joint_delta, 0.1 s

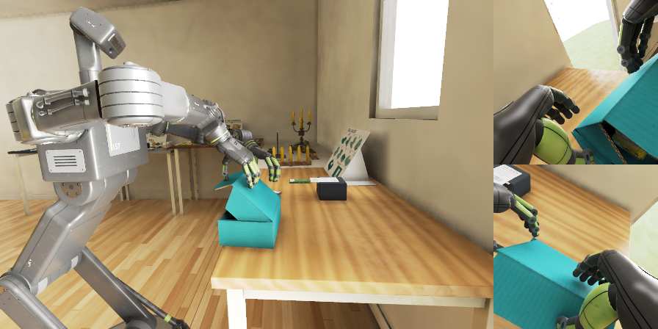R joints 96 26 -96 113 63 -74 101, 449 10 174, -13 25 -96, 99 -5 -14, 65, tips 16 7 124, 21 86 125, 4 86 126, -12 87 122, -27 89 109. L joints 56 58 -63 105 82 -35 9, 516 152 136, 7 -41 -91, -81 51 -30, 58, tips 15 -11 125, 21 -83 126, 4 -83 125, -13 -80 122, -28 -82 110. Torso joints 394. Base. Camera 566 -741 360, -12 98 -18, 99 11 -4

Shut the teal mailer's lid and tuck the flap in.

R499500499500498501500499t499500500i500500500m500500500r500500500 L545462519392659406287525t500513499i500488500m500487500r500484500l500485496 B500500500
